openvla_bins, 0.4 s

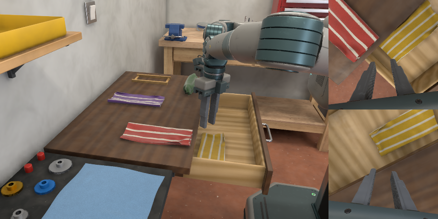R 173 -59 1144, -7 89 45, -74 25 -62, 34. L 150 44 929, -4 90 43, 74 -26 62, 34. Base. Camera 1333, 1 -89 -45

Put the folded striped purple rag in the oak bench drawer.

85 118 139 127 175 155 68 103 120 130 129 178 148 68 128 128 128
